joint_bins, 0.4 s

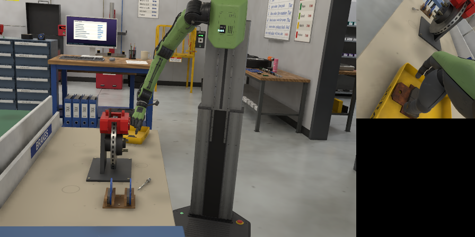R joints -47 34 59 24 26, 39 -459 63, 0 -14 -99, 100 6 -1, 40, tips 15 9 124, 15 85 125, 6 43 70, -10 40 62. Torso joints 934. Base. Camera 1991 127 679, -95 -17 -25, -19 98 6

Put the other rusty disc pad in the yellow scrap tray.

106 166 191 73 166 109 128 128 128 128 128 128 128 128 130 128 128 129 128 128 128 128
